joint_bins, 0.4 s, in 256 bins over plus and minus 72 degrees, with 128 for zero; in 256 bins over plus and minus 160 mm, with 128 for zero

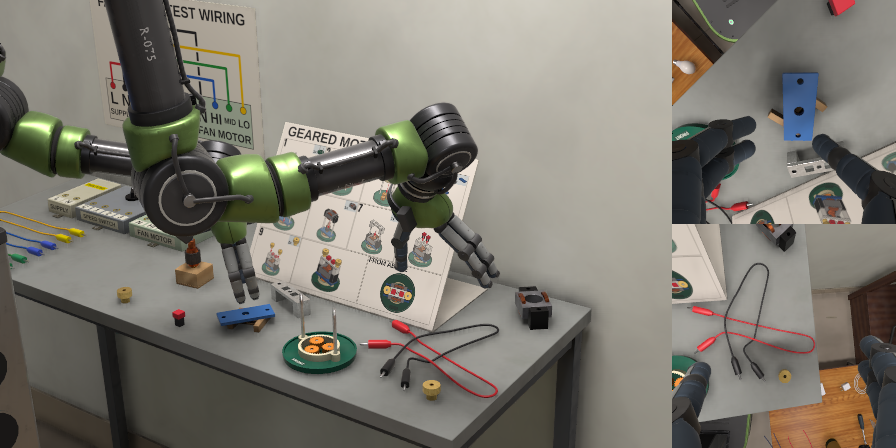R joints 22 0 98 36 -101 55, 494 -311 183, 33 -7 -94, 19 -97 14, 126, tips 0 -75 146, 12 74 147, -12 74 147. L joints -45 -6 86 -41 -84 -67, 384 26 81, 13 -9 -99, 52 86 -1, 49, tips 0 34 145, 12 -33 147, -12 -32 147. Torso joints 832. Base. Camera -538 -1267 855, 60 69 -39, 74 -67 -4

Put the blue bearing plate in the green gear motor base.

128 128 128 128 128 128 255 128 128 128 128 128 128 128 128 128 131 134 114 131 124 129 102 128 128 128 128 128 128 128 128 128 128 128 128 128
